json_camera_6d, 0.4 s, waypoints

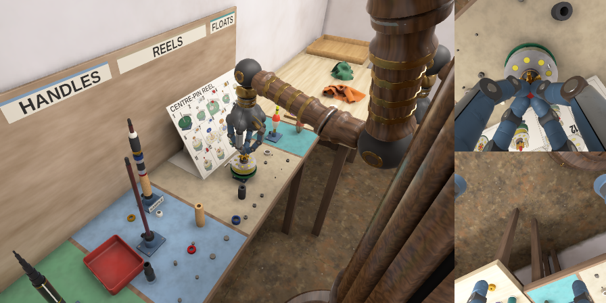R 559 -31 955, 0 78 63, -95 -20 24, 195, tips 0 -110 179, 109 0 179, 0 109 179, -109 0 179. L 62 -11 1014, 0 78 63, -39 58 -72, 7, tips 0 14 178, 13 0 179, 0 -13 179, -14 0 179. Base. Camera 764, 0 -78 -63
{"right": {"position": [0.559, -0.031, 0.955], "rotation": [-0.311, 0.599, -0.738, -0.950, -0.195, 0.243], "gripper": 0.195, "thumb": [0.000, -0.110, 0.179], "index": [0.109, 0.000, 0.179], "middle": [0.000, 0.109, 0.179], "ring": [-0.109, 0.000, 0.179]}, "left": {"position": [0.062, -0.011, 1.014], "rotation": [0.921, 0.243, -0.306, -0.390, 0.578, -0.717], "gripper": 0.007, "thumb": [0.000, 0.014, 0.178], "index": [0.013, 0.000, 0.179], "middle": [0.000, -0.013, 0.179], "ring": [-0.014, 0.000, 0.179]}, "base": [0.000, 0.000, 0.000]}

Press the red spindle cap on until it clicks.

{"right": {"position": [0.560, -0.031, 0.955], "rotation": [-0.311, 0.599, -0.737, -0.950, -0.195, 0.242], "gripper": 0.195, "thumb": [0.000, -0.110, 0.179], "index": [0.109, 0.000, 0.179], "middle": [0.000, 0.109, 0.179], "ring": [-0.109, 0.000, 0.179]}, "left": {"position": [0.062, -0.004, 1.019], "rotation": [0.917, 0.251, -0.310, -0.399, 0.576, -0.713], "gripper": 0.000, "thumb": [0.000, 0.006, 0.174], "index": [0.001, 0.000, 0.172], "middle": [0.000, -0.002, 0.172], "ring": [-0.001, 0.000, 0.172]}, "base": [0.000, 0.000, 0.000]}
